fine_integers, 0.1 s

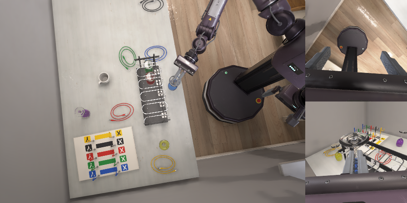R 517 -390 262, 97 15 -21, 15 -99 1, 6. L 375 -30 475, 0 0 -100, 0 -100 0, 110. Base. Camera 771 -301 1220, -11 -10 -99, -69 73 0
51733,-39018,26195,-23644,-1872,-19166,568,37481,-3006,47510,-31402,0,27,11000,0,0,0

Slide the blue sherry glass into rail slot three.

51420,-38963,21476,-24336,-320,-19696,13,37512,-3010,47501,-31407,1,26,11000,0,1,-1
